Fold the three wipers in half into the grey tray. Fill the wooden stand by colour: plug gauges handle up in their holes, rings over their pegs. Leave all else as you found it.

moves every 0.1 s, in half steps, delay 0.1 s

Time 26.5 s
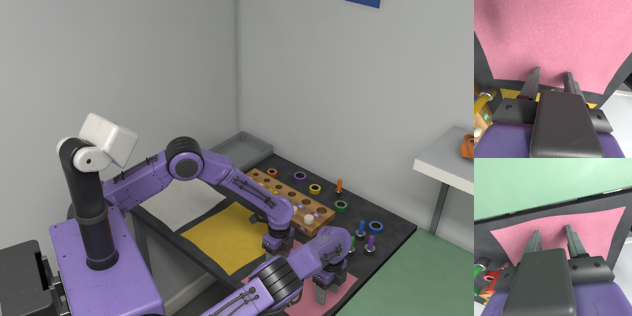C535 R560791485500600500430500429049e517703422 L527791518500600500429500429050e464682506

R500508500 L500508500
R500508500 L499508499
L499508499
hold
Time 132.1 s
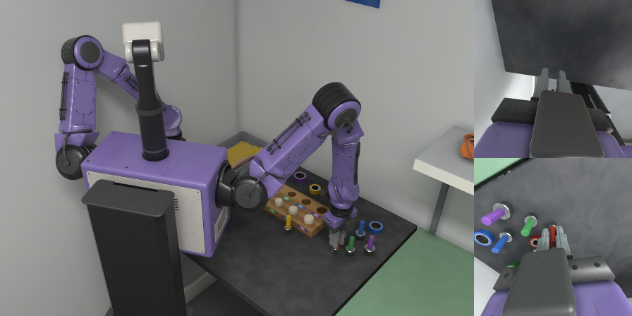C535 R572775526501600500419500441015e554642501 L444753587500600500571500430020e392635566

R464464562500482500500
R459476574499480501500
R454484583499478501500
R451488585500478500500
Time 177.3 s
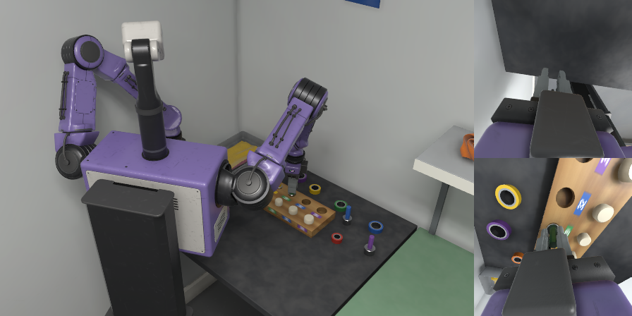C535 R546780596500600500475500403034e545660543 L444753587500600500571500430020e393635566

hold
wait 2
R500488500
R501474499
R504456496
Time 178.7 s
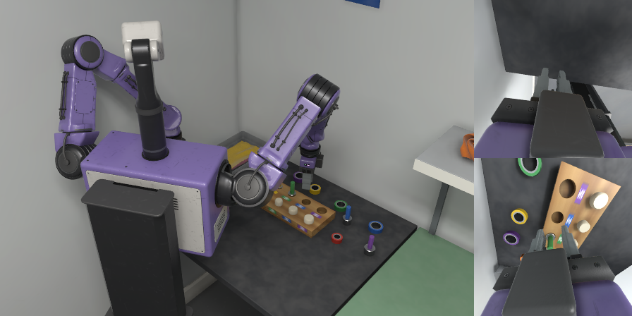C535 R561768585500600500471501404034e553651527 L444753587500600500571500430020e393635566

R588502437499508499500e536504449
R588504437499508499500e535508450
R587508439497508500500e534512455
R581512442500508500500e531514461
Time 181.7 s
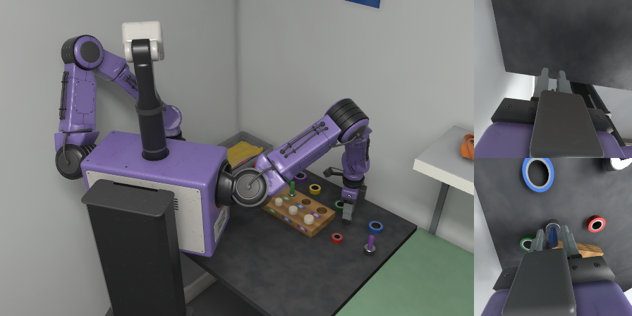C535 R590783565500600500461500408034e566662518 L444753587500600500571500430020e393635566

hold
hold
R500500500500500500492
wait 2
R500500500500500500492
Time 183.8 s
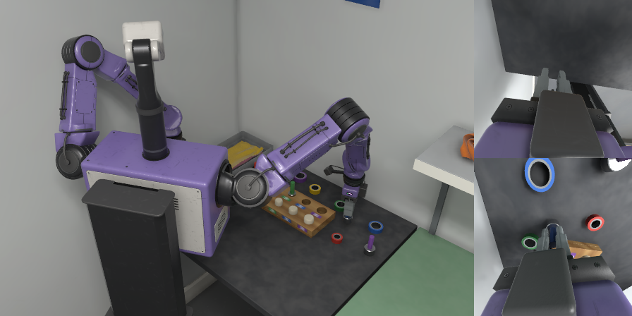C535 R590778565500600500461500408015e565659515 L444753587500600500571500430020e393635566

R463446520
R445462533500496500500e470468518
R430476544500496500500
R418488550500494500500
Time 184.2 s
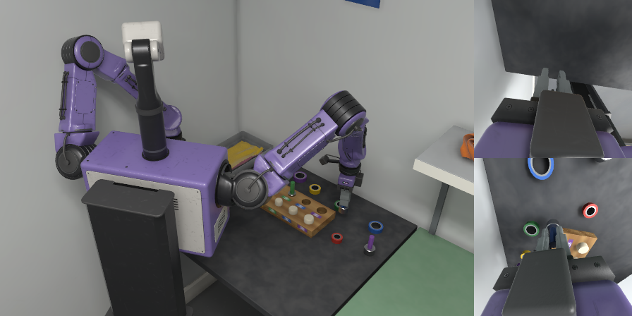C535 R584770569500600500463500407015e561653517 L444753586500600500571500430020e393635566

R413492550
R414494552500494500500
R417498549e464492545
R424506544500496500500e466498545
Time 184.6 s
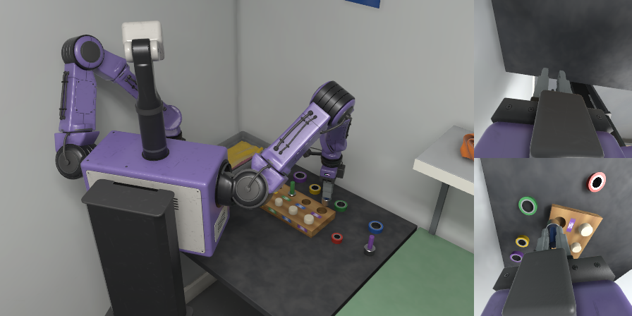C535 R569769577500600500465500406015e555651524 L444753587500600500571500430020e393635566

R435512538e471502544
R450518527e480508536
R465518520
R481512512
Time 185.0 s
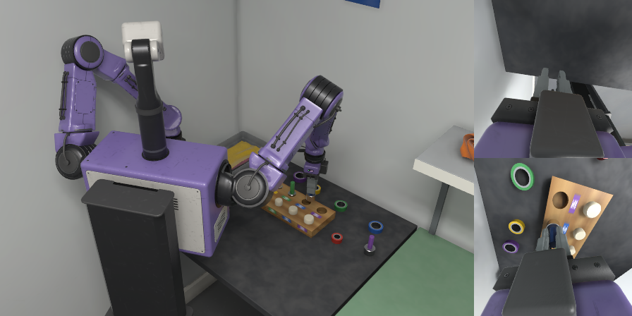C535 R559771583501600499467500406015e551652531 L444753587500600500571500430020e393635566

hold
hold
hold
hold
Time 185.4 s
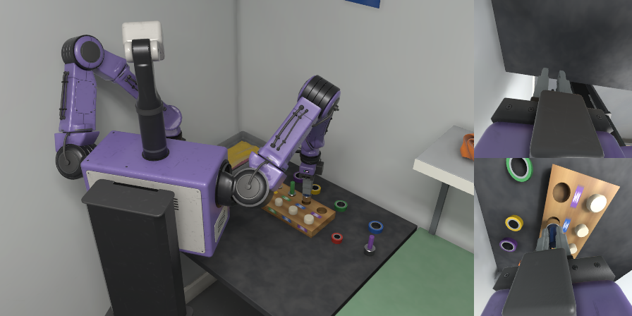C535 R557773585500600500467500406015e550653532 L444753587500600500571500430020e393635566

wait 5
R500502500
R501508499
R501512499
R500514497
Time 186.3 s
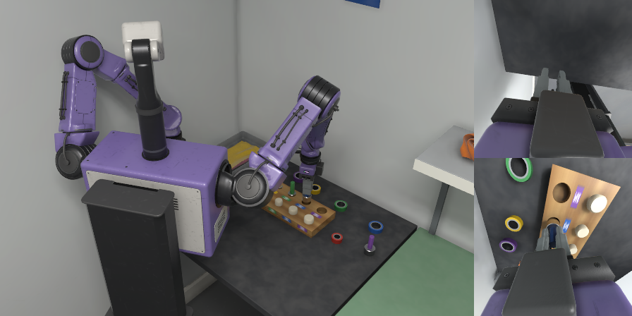C535 R557774584500600500467500406015e551653532 L444753587500600500571500430020e393635566

R499514499
R499512499
R499512501
R500512500
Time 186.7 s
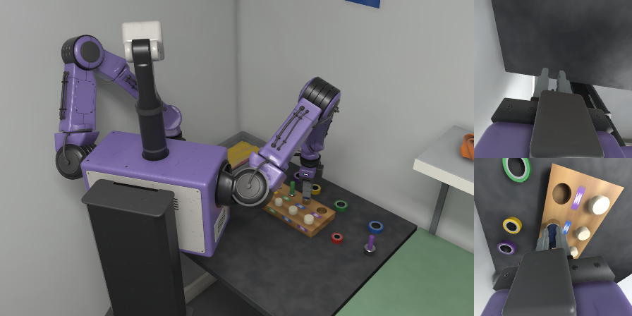C535 R557776584500600500467500406015e551655533 L444753587500600500571500430020e393635566

R500514500
R500514500
R500512500
R500512500
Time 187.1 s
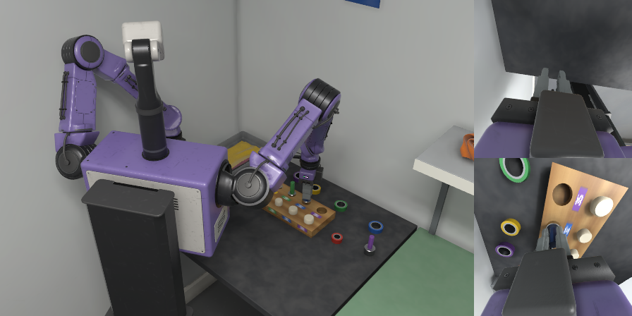C535 R557779584500600500467500406015e551657534 L444753587500600500571500430020e393635566

R499512499
R499512499
R500510500
R500498500
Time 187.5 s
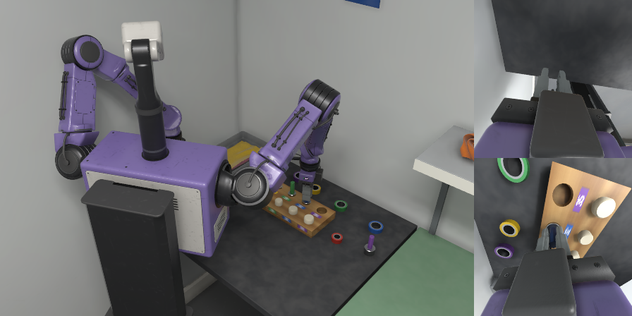C535 R557780584501600500467500406015e552657535 L444753586500600500571500430020e393635566

hold
hold
hold
hold
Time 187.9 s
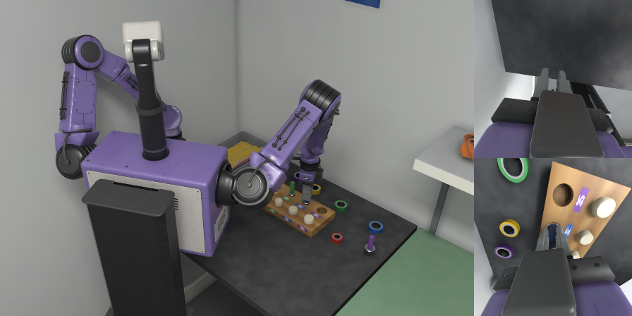C535 R557780584500600500467500406015e552657535 L444753587500600500571500430020e393635566

hold
R500500500500500500519
hold
hold
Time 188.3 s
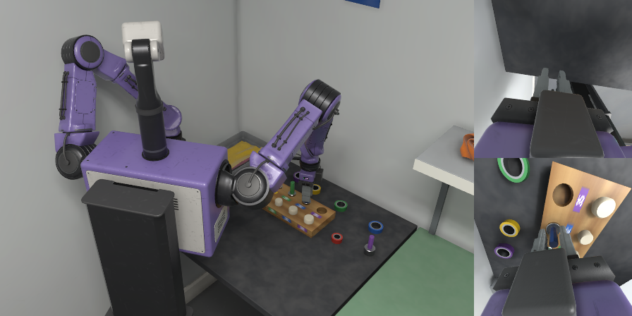C535 R557780584500600500467500406034e552657535 L444753587500600500571500430020e393635566

hold
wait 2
R499488499
R500476497
R503458494
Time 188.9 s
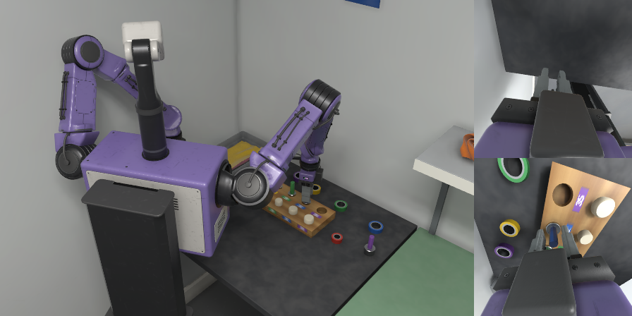C535 R557778584500600500467500406034e552656534 L444753587500600500571500430020e393635566

R507448490
R519446477501504501500
R532454462501508501500e509468449
R546472442499512501500
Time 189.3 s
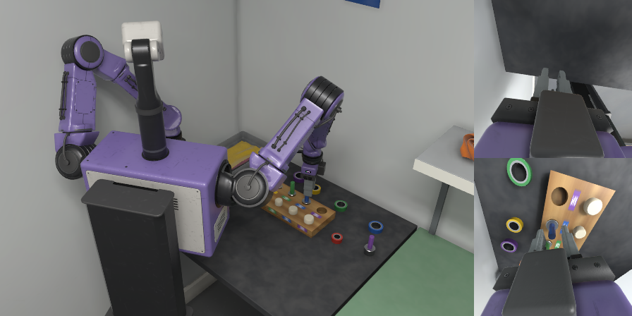C535 R560770581500600501465501406034e553651526 L444753587500600500571500430020e393635566

R557486430499514501500
R562496421499516501500
R565500418500516500500
R566500417499516499500e516492444
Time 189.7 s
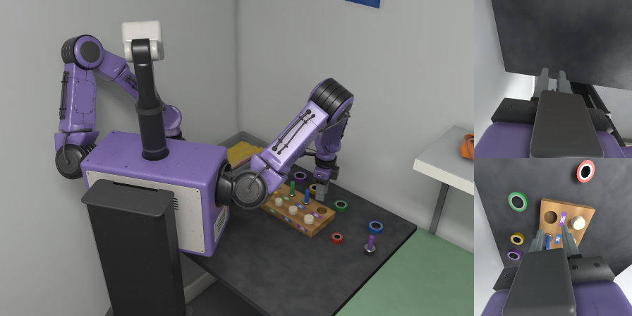C535 R570768569499600501457500410034e557649516 L444753587500600500571500430020e393635566

R566500417499516499500e513494447
R566500417499516499500e513496447
R566502417499516499500e515498446
R567502415499516499500e513500447
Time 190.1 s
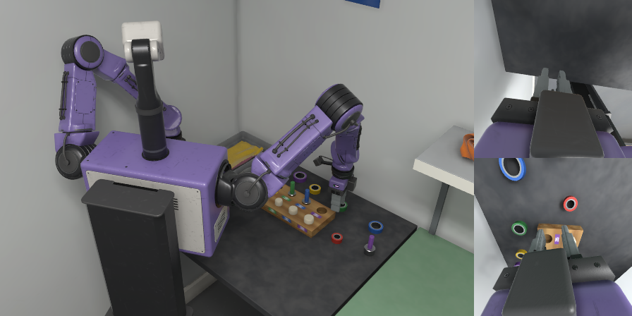C535 R581768555500600501449500414034e560648506 L444753587500600500571500430020e393635566

R567504415499516499500e512504449
R566506417500514500500e512506451
R565510418500514500500e512510457
R559512424500512500500e509508473
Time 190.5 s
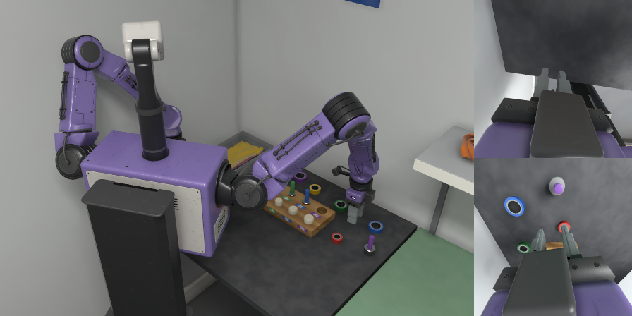C535 R593769541500600501442500419034e562649498 L444753587500600500571500430020e393635566

R553516434499510499500e509510484
R542514449499508499500e508510488
R532512462499506499500e508510491
R519506477
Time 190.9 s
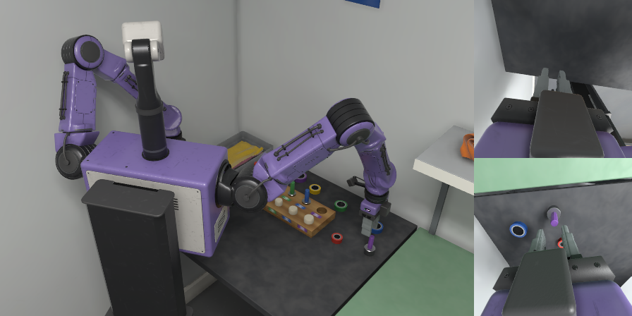C535 R600771531500600501437500422034e563650495 L444753587500600500571500430020e393635566

hold
hold
hold
hold
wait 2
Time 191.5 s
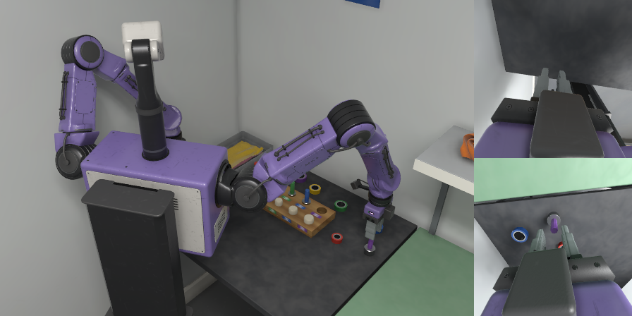C535 R602772530500600500437500422034e564651494 L444753587500600500571500430020e393635566

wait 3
R499508499
R499516499500502500500
R499526499
R500534497
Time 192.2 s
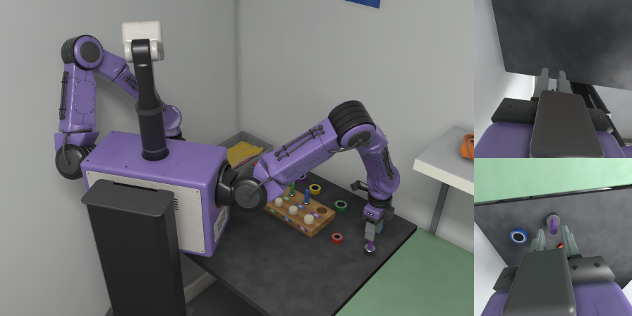C535 R601774530500600500436500423034e565652495 L444753587500600500571500430020e393635566

R500540497499500501500
R499542499
R500536500500500500500
R500528500
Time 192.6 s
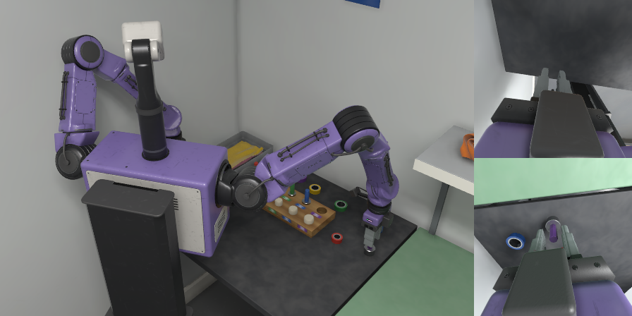C535 R601781529499600500436499423034e568656496 L444753587500600500571500430020e393635566

R500516500
hold
hold
hold
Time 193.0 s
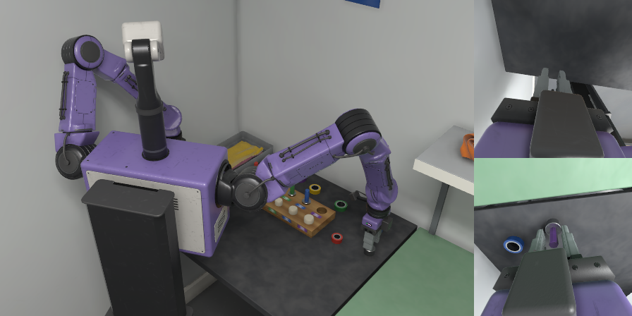C535 R601783529500600500436500423034e569658497 L444753587500600500571500430020e393635566

R500500500500500500492
hold
R500500500500500500492
hold
